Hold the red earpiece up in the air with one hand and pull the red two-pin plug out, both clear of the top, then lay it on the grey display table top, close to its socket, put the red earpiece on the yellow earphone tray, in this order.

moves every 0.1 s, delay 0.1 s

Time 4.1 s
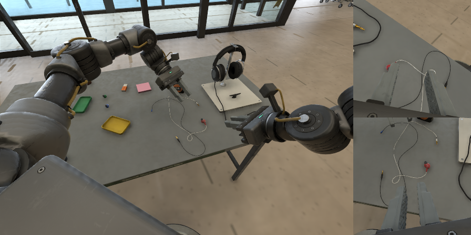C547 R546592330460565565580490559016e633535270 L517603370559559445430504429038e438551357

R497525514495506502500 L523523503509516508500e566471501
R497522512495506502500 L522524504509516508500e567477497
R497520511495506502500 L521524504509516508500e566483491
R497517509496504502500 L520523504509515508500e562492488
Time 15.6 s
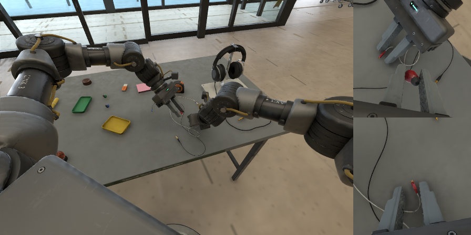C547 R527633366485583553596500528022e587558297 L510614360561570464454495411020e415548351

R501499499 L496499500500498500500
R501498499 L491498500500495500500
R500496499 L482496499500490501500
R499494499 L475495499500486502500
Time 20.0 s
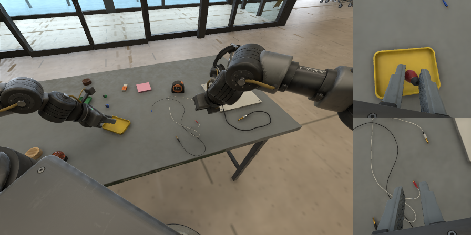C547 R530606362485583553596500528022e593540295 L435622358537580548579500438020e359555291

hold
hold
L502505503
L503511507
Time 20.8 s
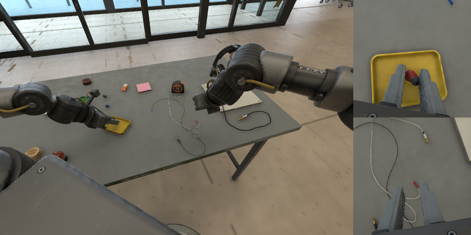C547 R530606362485583553596500528022e593540295 L437629362537580547579500438020e361555297

R500499499 L500506500
hold
hold
hold
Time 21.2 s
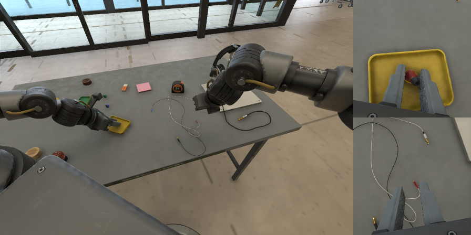C547 R530606362485583553596500528022e593540295 L437632363538580548579500438020e361555297

L500500499500501500514
hold
hold
hold
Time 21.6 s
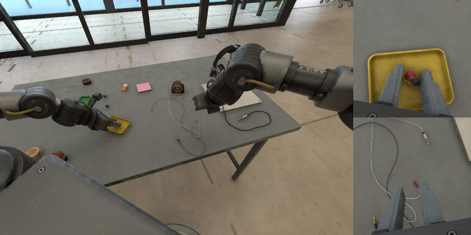C547 R530606362485583553596500528022e593540295 L437632362538580547578500437034e361555297

L500496500
L499489498
L496479494
L491469487
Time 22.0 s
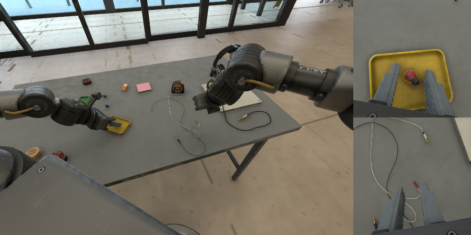C547 R530606362485583553596500528022e593540295 L436629362538580547578500437034e360555294

L485464482e490503468
L481464477e490504463
L483470479e492504467
L487478484
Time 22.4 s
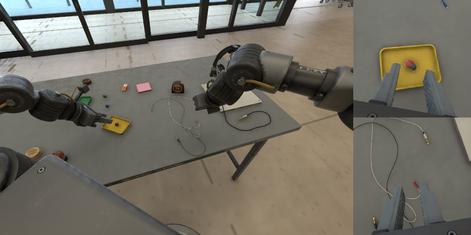C547 R530606362485583553596500528022e593540295 L430615354538579548578500438034e356556281

L493487491
L497495496
hold
hold
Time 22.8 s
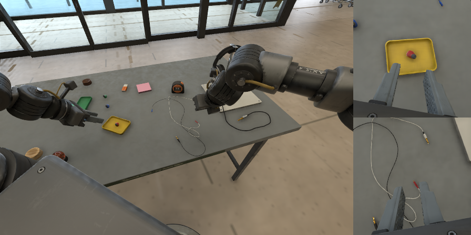C547 R530606362485583553596500528022e593540295 L427611351538580547578500437034e356557277

hold
hold
hold
hold
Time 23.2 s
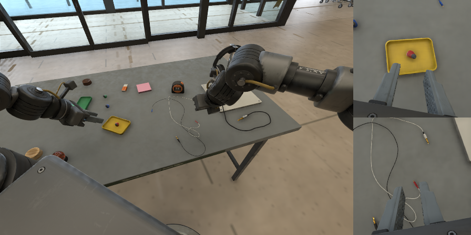C547 R530606362485583553596500528022e593540295 L427611351538580547578500437034e356557277

hold
hold
hold
hold
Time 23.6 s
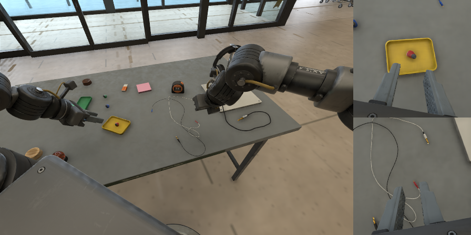C547 R530606362485583553596500528022e593540295 L427611351538580547578500437034e356557277

done
